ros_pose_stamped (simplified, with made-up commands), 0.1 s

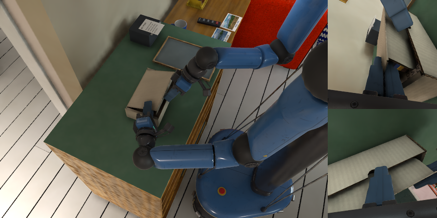R 443 68 79, 47 35 -81, -7 93 36, 0. L 497 138 91, 33 -93 -18, -31 7 -95, 7. Base. Camera 261 594 903, 19 -49 -85, -93 -36 0
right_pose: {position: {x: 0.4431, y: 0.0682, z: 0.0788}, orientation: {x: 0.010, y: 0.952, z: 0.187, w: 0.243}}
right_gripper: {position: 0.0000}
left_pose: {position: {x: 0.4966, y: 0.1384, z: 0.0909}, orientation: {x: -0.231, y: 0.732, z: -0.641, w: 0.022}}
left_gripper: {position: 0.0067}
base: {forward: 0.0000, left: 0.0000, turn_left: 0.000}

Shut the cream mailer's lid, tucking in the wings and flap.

right_pose: {position: {x: 0.4454, y: 0.0663, z: 0.0787}, orientation: {x: 0.011, y: 0.951, z: 0.188, w: 0.244}}
right_gripper: {position: 0.0001}
left_pose: {position: {x: 0.4950, y: 0.1387, z: 0.0901}, orientation: {x: -0.227, y: 0.733, z: -0.641, w: 0.018}}
left_gripper: {position: 0.0000}
base: {forward: -0.0001, left: -0.0001, turn_left: 0.000}
